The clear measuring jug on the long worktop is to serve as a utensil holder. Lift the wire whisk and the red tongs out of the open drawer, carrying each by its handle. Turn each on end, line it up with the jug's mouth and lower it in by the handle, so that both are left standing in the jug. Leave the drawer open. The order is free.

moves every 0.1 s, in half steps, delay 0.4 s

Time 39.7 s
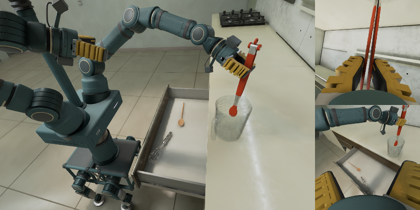C538 R453536366576544548552504415087e331514342 L563570367558546433575501566011e471538452

L506536493
L502530495503500503500
L502526499
L502520499
L502514499
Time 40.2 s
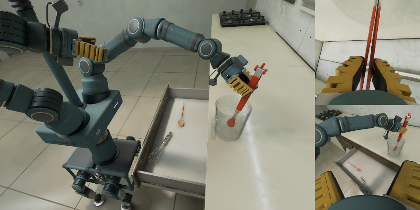C538 R453536366576544548552504415087e331514342 L567584363555555437575501566011e474545445

L500508500
hold
L500502500
L500500500
hold
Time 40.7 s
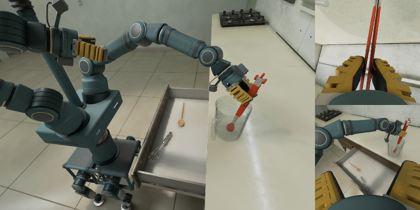C538 R453536366576544548552504415087e331514342 L567590362554556438575501566011e475549444

hold
L500502500
L500506500500500500540
L500506500500500500540
L500506500501500502540
L500506500501500502540
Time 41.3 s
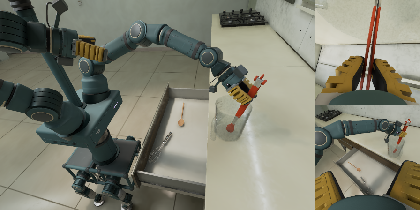C538 R453536366576544548552504415087e331514342 L567591362554556438575501566011e475549444

L500506500501500502540
L500506500500500500537
hold
hold
hold
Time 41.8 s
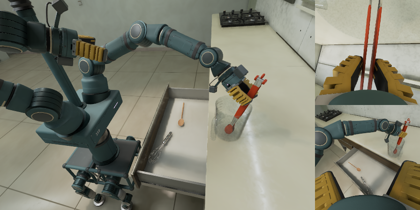C538 R453536366576544548552504415087e331514342 L567591362554556438575501566028e475549444

hold
hold
hold
L494494507
L485488516
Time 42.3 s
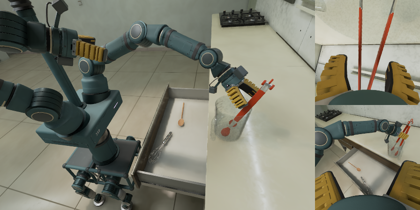C538 R453536366576544548552504415087e331514342 L567592362554556438575501566064e475549444

L476478529
L466474540
L451476556502502499500
L437484569503504501500
L429496575505506502500
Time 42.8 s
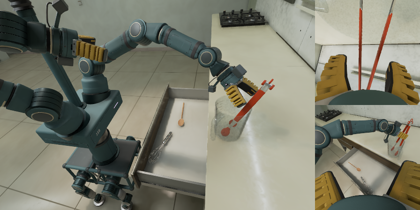C538 R453536366576544548552504415087e331514342 L565590364554556438575501566064e474544448

L425512576507510501494
L426530574510518502500
L429544575512524503488
L431554571516526501500
L432560568519528502495
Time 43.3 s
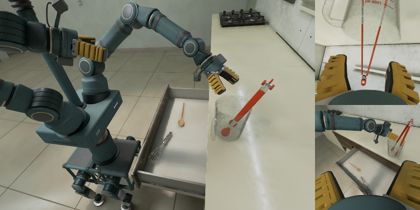C538 R453536366576544548552504415087e331514342 L550586381553558438577499564064e464528467

L433564564519530502500
L438568561517532503500
L438576561519532502500
L442578560519530502500
L444578555519530502500
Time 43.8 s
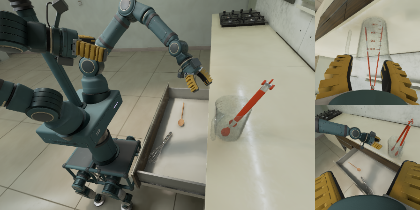C538 R453536366576544548552504415087e331514342 L533598398540566436587493548050e461528484

L445582554517530503500
L449586552517530503500
L454586548519530502500
L454592548519530502500
L456592544519528502500
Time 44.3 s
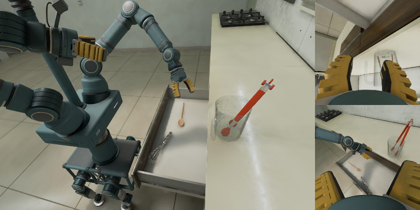C538 R453536366576544548552504415087e331514342 L515619416520578440598489518050e461536501

L460598543519528502500
L464596536519528502500
L464600536519530502500
L468600535518530501500
L471602533518528501500
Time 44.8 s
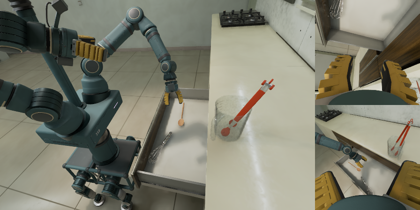C538 R453536366576544548552504415087e331514342 L504641427505586449599490492050e464543504

L473606528518526501500
L478604523516524501500
L481608522513520500500
L484606518509514500500
L485606516507508501500
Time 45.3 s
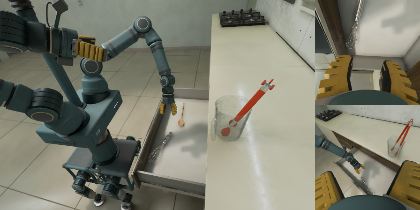C538 R453536366576544548552504415087e331514343 L495670438491594466593495463050e475559498

L490604511504504500500
L494600507
L495586504
L497568503
L498546501
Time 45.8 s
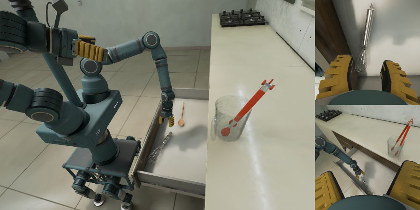C538 R453536366576544548552504415087e331514343 L490696442486596476586500450050e481575491

L498530501
L500516500
hold
hold
hold
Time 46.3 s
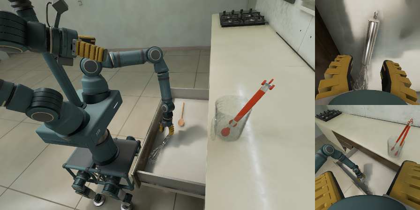C538 R453536366576544548552504415087e331514343 L489717443486596476586500449050e482593488

L497506495
L493516490
L489530481
L488540475
L489544476
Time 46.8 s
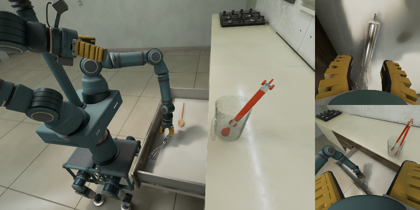C538 R453536366576544548552504415087e331514342 L489719443486596477586500449050e482595488

L492542486
L495532494
L499520498
L500510500
hold
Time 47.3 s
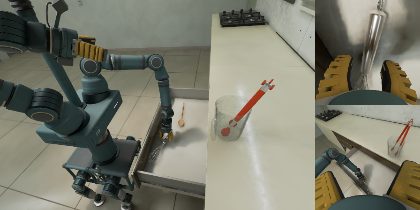C538 R453536366576544548552504415087e331514343 L487727439486596477586500449050e483602482

L500500500
L500500500500500500460
L500500500500500500460
L500500500500500500460
hold
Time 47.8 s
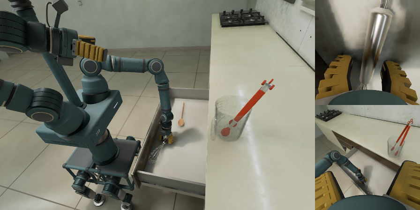C538 R453536366576544548552504415087e331514342 L486732438486596477586500449050e482607480

L500500500500500500460
L500500500500500500479
hold
hold
hold
hold
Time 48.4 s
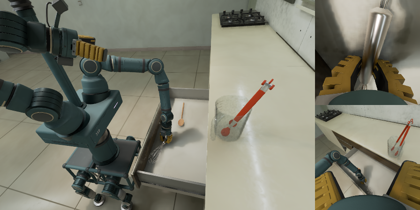C538 R453536366576544548552504415087e331514342 L486732438486596477586500449020e482607480

L504492498
L505480497
L509464496
L509450496
L511430495
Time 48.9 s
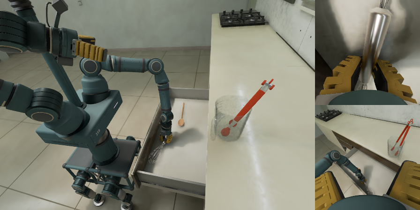C538 R453536366576544548552504415087e331514342 L486732438486596477586500449019e482606480

L509412496
L507396497
L501392497
L501386497501502497500
L501390497502504495500e484398508
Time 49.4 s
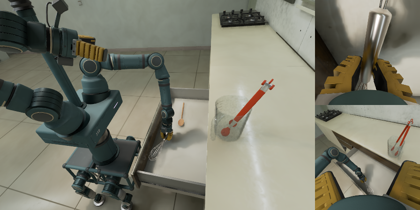C538 R453536366576544548552504415087e331514342 L488721437486596477586500449018e484597480

L503388497505506491500
L500390496506508489500
L500386496508512483500
L500388496511514480500
L501390497512514474500
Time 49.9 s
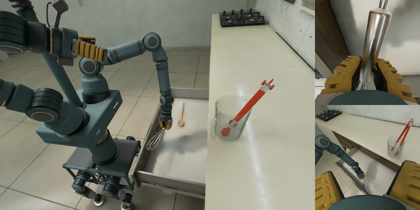C538 R453536366576544548552504415087e331514342 L489689436489597478585498448018e481563482

L502388495513516472500
L502388495515518471500
L504390494515518471500
L506388493514518469500
L506392495515518471500
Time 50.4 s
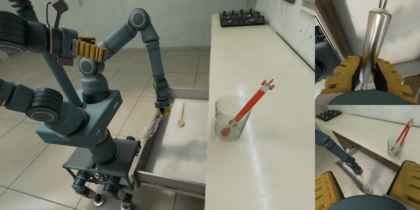C538 R453536366576544548552504415087e331514342 L489663436503599486579488439018e470537471

L509388491515518471500
L511390491515516471500
L514390487514516469500
L517392484514518469500
L520394482513518472500
